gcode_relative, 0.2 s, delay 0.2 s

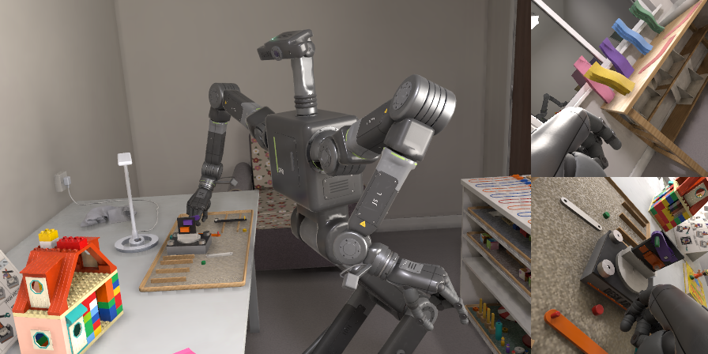R 218 -539 50, 17 -13 -98, 62 78 1, 17, tips 17 24 107, 17 68 108, 6 43 74, -10 40 66, -21 39 60. L 46 622 170, -37 25 -89, 52 -74 -42, 35, tips 15 -12 124, 15 -81 125, 7 -44 74, -10 -41 66, -22 -39 60. Base. Camera 665 1323 696, -35 -90 -24, -92 38 -7

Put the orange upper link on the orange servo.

T1 G91 G1 X-0.1 Y0.0 Z-1.3 A0.0 B0.0 C0.0 S14.1
T1 M100 (thumb) 0.0 -2.2 2.1
T1 M100 (index) -0.8 5.9 2.8
T1 M100 (middle) 0.0 0.0 3.2
T1 M100 (ring) 0.0 -1.0 1.5
T1 M100 (little) 1.0 -1.0 2.0
T2 G91 G1 X0.0 Y0.0 Z0.0 A0.0 B0.0 C0.0 S35.4
